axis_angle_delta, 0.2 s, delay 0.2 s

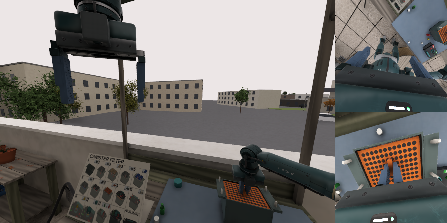R 465 -509 165, 14 -10 -99, -57 -82 0, 11. L 352 20 607, 0 0 -100, 0 -100 0, 110. Base. Camera 118 -27 607, 95 -29 -14, -29 -96 0

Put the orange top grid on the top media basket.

right position: 0.0 0.0 -0.2; rotation: -0.16 -0.42 -0.89 0.3; gripper: 0.8
base: 0.0 0.0 0.0
